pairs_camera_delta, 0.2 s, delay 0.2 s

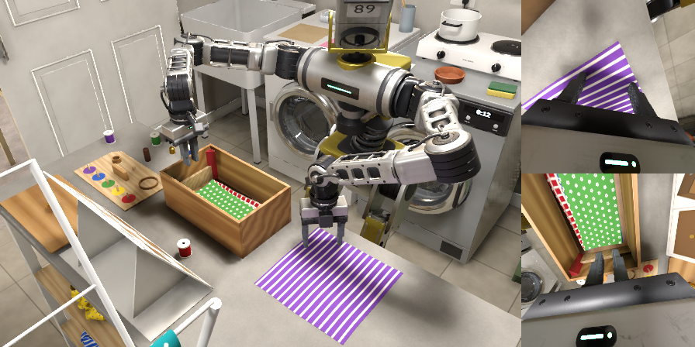R -187 -40 1229, 5 80 59, -70 46 -55, 16. L 157 171 1166, 5 84 53, 100 -6 1, 75. Base. Camera 852, -5 -80 -59

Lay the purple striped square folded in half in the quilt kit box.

R: position x=+0 y=+0 z=+0 | L: position x=-1 y=-11 z=-8 rotation rx=+0.3 ry=-0.1 rz=+0.0 | base forward=+0 left=+0 turn_left=+0.0
